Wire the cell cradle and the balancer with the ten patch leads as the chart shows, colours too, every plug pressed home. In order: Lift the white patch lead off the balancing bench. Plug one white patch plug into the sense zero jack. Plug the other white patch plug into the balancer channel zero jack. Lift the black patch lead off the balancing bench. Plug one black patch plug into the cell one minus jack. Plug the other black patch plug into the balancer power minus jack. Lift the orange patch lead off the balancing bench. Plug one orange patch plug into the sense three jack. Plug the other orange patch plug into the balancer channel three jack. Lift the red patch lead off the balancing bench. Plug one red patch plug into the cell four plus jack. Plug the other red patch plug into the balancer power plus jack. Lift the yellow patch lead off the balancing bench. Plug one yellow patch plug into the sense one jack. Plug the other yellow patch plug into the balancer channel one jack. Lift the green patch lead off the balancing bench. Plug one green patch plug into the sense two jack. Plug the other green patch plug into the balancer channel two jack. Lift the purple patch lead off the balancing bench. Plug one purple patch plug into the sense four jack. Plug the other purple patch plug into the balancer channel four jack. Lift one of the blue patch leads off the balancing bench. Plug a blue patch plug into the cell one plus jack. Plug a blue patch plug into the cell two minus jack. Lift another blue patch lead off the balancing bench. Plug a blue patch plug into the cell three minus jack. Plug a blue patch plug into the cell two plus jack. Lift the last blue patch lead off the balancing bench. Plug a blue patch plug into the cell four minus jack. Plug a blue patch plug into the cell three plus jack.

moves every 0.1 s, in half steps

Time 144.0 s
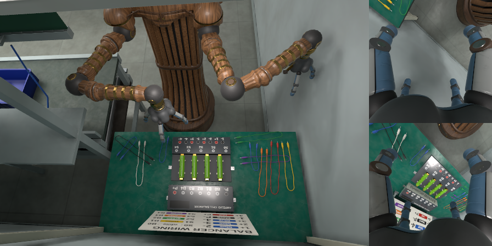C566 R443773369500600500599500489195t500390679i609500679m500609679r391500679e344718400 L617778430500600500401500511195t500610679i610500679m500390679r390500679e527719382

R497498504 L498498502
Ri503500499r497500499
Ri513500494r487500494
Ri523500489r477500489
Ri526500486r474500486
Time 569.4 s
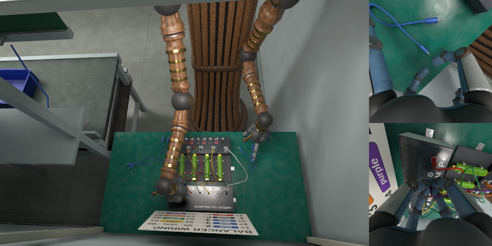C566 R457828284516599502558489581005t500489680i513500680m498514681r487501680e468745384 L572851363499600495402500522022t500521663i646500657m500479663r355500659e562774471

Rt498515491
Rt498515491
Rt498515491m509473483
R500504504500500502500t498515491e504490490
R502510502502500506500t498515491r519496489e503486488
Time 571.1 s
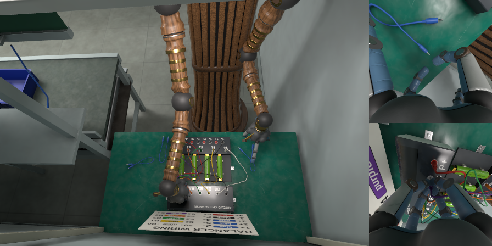C566 R457833284512599504558489581005t500489680i512498680m497514681r487502680e469743382 L572851363499600495402500522022t500521663i646500657m500479663r355500659e562775471

R500506504
R500506502
R500504502
R500502504
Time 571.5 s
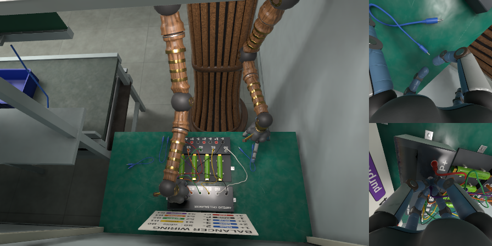C566 R457834284512599504558490581005t500489680i512498680m497514681r487502680e468743382 L572851363499600495402500522022t500521663i646500657m500479663r355500659e562775471

Rt500516491i479502487m503475485r522498487
Rt500517490i476502485m503473483r525498485
Rt500519488i474502483m503470481r527498482
R500502504t500522485i469502478m503465476r532498478
R500506504t500525484i466502476m503462473r535498475
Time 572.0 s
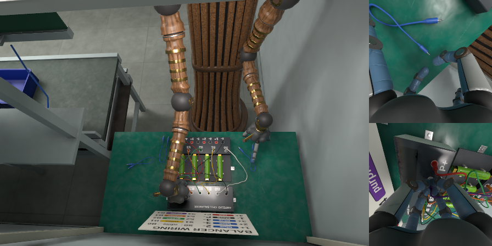C566 R457834284512599504558490581005t500490680i512498679m497514681r487502680e468743382 L572851363499600495402500522022t500521663i646500657m500479663r355500659e562775471

R500510504t500525483i466502475m503462472r535498474
R500512504
R500514504
R500516504
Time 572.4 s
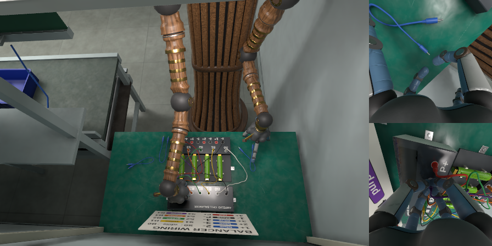C566 R457836284512599504558490581004t500490679i512498679m496514681r488502680e468742381 L572851363499600495402500522022t500521663i646500657m500479663r355500659e562775471

R500518504
hold
hold
hold
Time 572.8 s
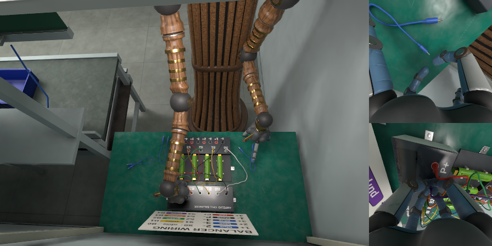C566 R457837284512599504558489581004t500490679i512498679m496514681r488503680e467741380 L572851363499600495402500522022t500521663i646500657m500479663r355500659e562775470

hold
Rt500521486i470502479m504466476r531497478 L498518490
Rt500506493i487502489m504484487r514498488 L495538478500502500500
R500504506t500489499i507502497m504505496r494498497 L495542474
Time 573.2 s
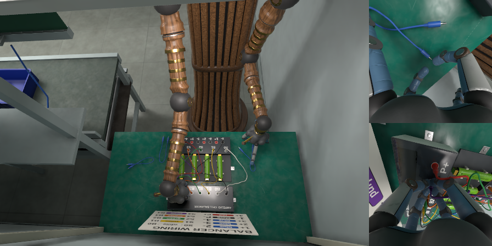C566 R457837284512599504558490581006t500488678i512498678m496514679r487502678e467742380 L571857360499600496403500523022t500521663i646500657m500479663r355500659e564775468

R500498504t500485501i515502500m504513499r486498500 L495538476498502500500
R500490504t500483501i517502501m504515500r485498501 L495528488
R500484504t500496501i507501503m502508502r493499502 L498520500
R500478506t500497500i505500501m501509501r495500501 L500516504
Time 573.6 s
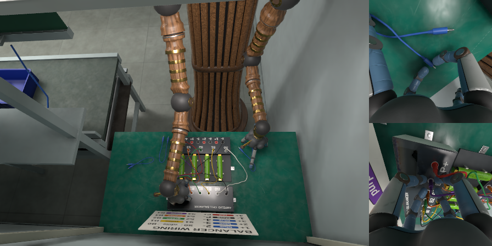C566 R457836284512599504558490581032t500474679i526500679m501526679r474500679e468743382 L571864357499600495403500524022t500521663i646500657m500479663r355500659e567776464

R500470504t500497500i503500501m500507501r496500501 L500516504
R502462502i504500500m500504500r496500500 L500510500
R502450502m499500500 L502504500
R502434502
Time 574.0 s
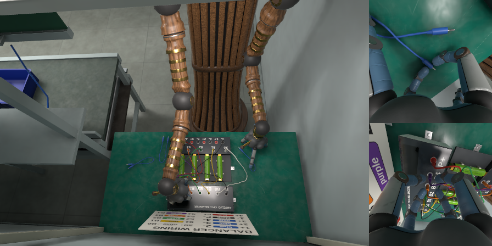C566 R457826284512599503558490581041t500470679i530500679m500531679r471500679e470744383 L571865357499600495403500524021t500520662i646500657m499480662r355500659e567776464

R500420500
R500412500e513486487 Lt500500501m501500501
R500412502
R502426502
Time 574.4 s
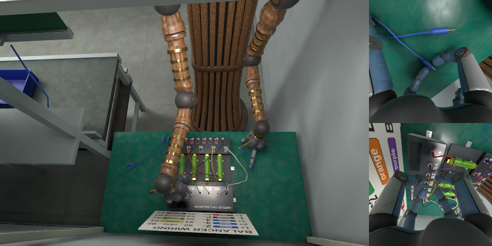C566 R457807284512599503558491581040t500470679i530500679m500530679r470500679e473744384 L571865357499600495403500524021t500520662i646500657m499480662r355500659e567776464

R500446502
R500470500 Lm502500501
hold
R500498502
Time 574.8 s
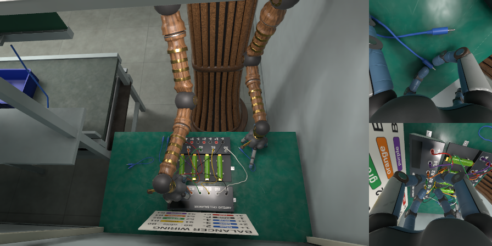C566 R457802284512599504558490581040t500470679i530500679m500530679r470500679e473743382 L571865357499600495403500524020t500520662i646500657m500480662r355500659e567776464

hold
Lt500498501m501502501r499500499
Lt500496501m500504501
Lt500496500m500505500
Lt500495500m500505500
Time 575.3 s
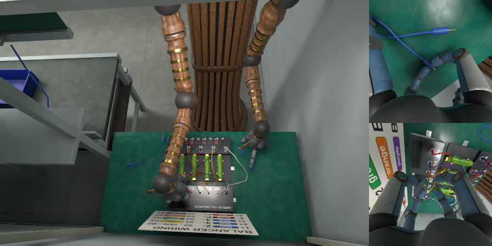C566 R457802284512599504558490581040t500470679i530500679m500530679r470500679e473743382 L571865357499600495403500524014t500517663i646500657m500483663r356500660e567776464

Lt500495500m500505500
Lm500504501
Lt500499499i499500501m500502498
Lt500495495i496500503m500509492r501500501
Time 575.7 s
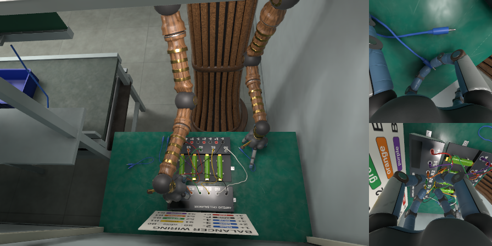C566 R457802284512599504558490581040t500470679i530500679m500530679r470500679e473743382 L571865357499600495403500524008t500514663i646500657m500486663r356500660e567776464

Lt500491492i493500506m500516487r505500504
Lt500489491i492500506m500518486r508500507
Li492500506r509500507
L500492502t500490492i492500506m500516488r508500506
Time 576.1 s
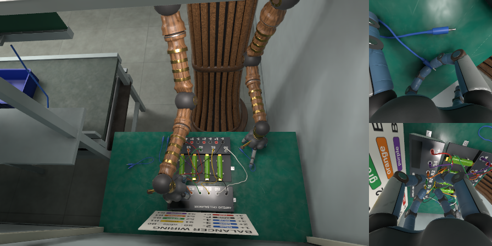C566 R457802284512599504558490581040t500470679i530500679m500530679r470500679e473743382 L571865357499600495403500524005t500513661i638500664m500489660r364500666e567776464

L500486502i492500506r508500505
L500484502i492500505r506500504
L500482502i492500505r506500504
L500478502i492500505r507500504
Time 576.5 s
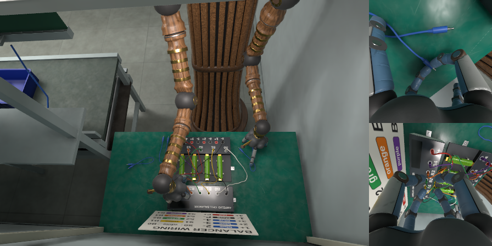C566 R457802284512599504558490581040t500470679i530500679m500530679r470500679e473743382 L571862357499600495403500524005t500513661i628500671m500489660r372500671e567776465

L500472502i492500505r504500502
L500466502i493500504r502500501e494500496
L500464502r503500501
L500476502
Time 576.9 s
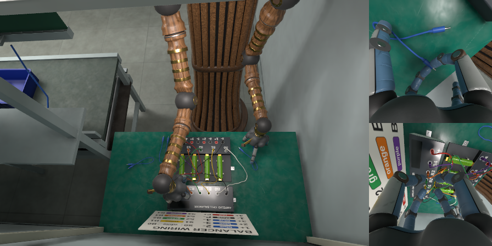C566 R457802284512599504558490581040t500470679i530500679m500530679r470500679e473743382 L571855357499600495403500524005t500513661i620500676m500489660r377500674e565776465

hold
Li498500500r504500502
hold
Li498500501r504500502
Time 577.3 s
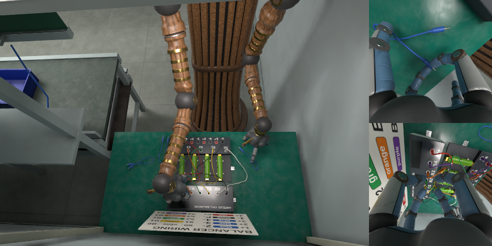C566 R457802284512599504558490581040t500470679i530500679m500530679r470500679e473743382 L571854357499600495403500524005t500513661i618500676m500489660r381500676e565776465

Li498500501
L500494498498504500500
L498488494494510502500
R505498512500502498500t500495500i505500500m500505500r495500500 L498480490490518504500
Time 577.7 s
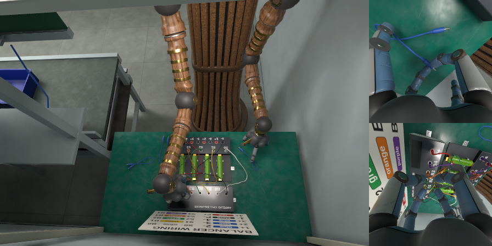C566 R457802284512599504558490581040t500470679i530500679m500530679r470500679e473743382 L570853356498600493404500527005t500513661i616500677m500489660r383500677e565776466

R515500527500506494500t500490500i510500500m500510500r490500500 L497472484486526507500
R526504545500510490500 L497468480484528507500
R539506562497514488500 L495468476482530507500
R545508576497518484500e527550567 L495468472478528509500
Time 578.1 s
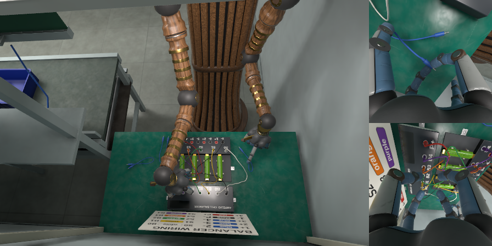C566 R463803293519598501563487576059t500461679i539500679m500539679r461500679e476751392 L569847351491598483412500547005t500513661i616500677m500489660r383500677e565775468

R548508582499520482500e527548573 L493470468476526509500
R548508582501520482500 L492472466474526507500
R550510582501520482500 L492472462474526507500
R550512584499520480500 L492472460474524507500
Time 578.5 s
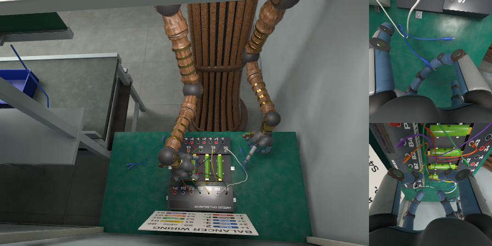C566 R474804310531595496573479566060t500460679i540500679m500540679r460500679e481763411 L567840343479593468424505564005t500513661i616500677m500489660r384500677e565775468

R550510584499520480500 L492472462472524507500
R548510582499520480500 L492472464470524505500
R546510580499520480500 L492472464470522503500
R539508570501516482500 L492472462470522503500
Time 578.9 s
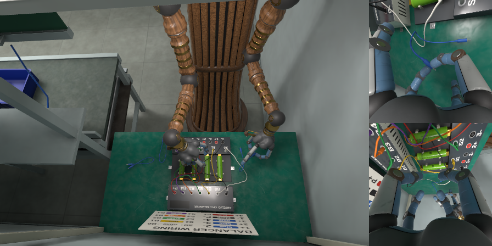C566 R486806328542590488579471554060t500460679i540500679m500540679r460500679e475773435 L565834333469583454436517575005t500513661i616500677m500489660r384500677e567776468

R532506555501512486500 L490472462470522503500
R522504537500508490500 L492474462470520503500
R511502518 L492474460468518501500
R504500506502500496500 L494472460468518499500
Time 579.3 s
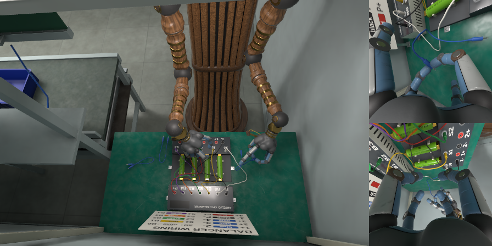C566 R491807336546587484580466549060t500460679i540500679m500540679r460500679e466776447 L562827324459570442448534578005t500513661i616500677m500489660r384500677e569776466

L494472462468518499500
L492474464466516500500
L490474464466516500500
L492472466466516500500
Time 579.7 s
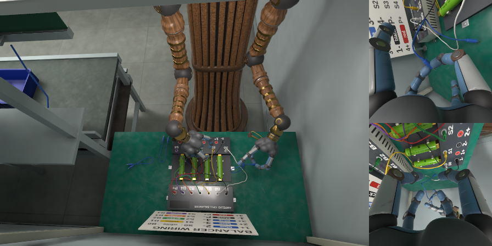C566 R491807336547587485580465549060t500460679i540500679m500540679r460500679e467776446 L560821314451555433460554574005t500513661i616500677m500489660r384500677e572777464

L493472468466514498500
L493474472466512498500
L495472476464510498500
L497472482464510496500
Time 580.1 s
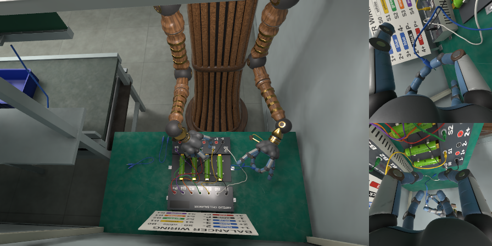C566 R491807336547587485580465549060t500460679i540500679m500540679r460500679e467776446 L559814307444537426468573560005t500513661i616500677m500489660r384500677e574777461

L495474486464508496500
L495472488464508496500
L498472490464508494500
L498470492466506492500
